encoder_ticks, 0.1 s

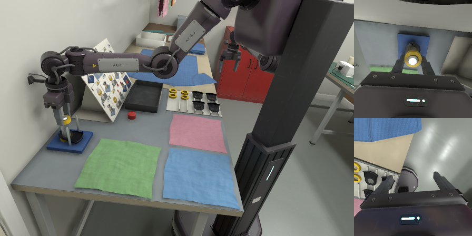R joints 14 -9 17 87 -57 -105 41, 495 -213 148, 0 0 -100, 0 -100 0, 110. L joints 12 28 67 59 24 -89 -31, 225 724 113, 0 0 -100, 89 -46 0, 44. Torso joints 901. Base. Camera -538 678 606, 73 -41 -55, -42 -90 12
2212,1949,2243,3035,1402,857,2516,110,2180,2361,2813,2721,2319,1038,1696,44,901,0,0,2048

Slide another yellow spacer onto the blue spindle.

2212,1949,2243,3035,1402,856,2516,110,2191,2363,2827,2676,2306,1082,1697,34,901,0,0,2048
